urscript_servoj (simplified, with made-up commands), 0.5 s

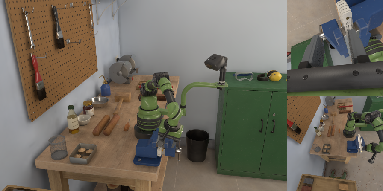R joints -25 55 66 -31 96 4, 317 139 153, -32 -19 -93, -8 -97 23, 46. Camera 1324 243 770, -91 -19 -37, -19 98 -2
servoj([-0.4345, 0.9676, 1.1524, -0.5469, 1.6738, 0.0619])
rq_move(130)

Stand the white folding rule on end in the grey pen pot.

servoj([-0.2635, 1.0039, 1.3052, -0.2953, 1.3666, -0.1807])
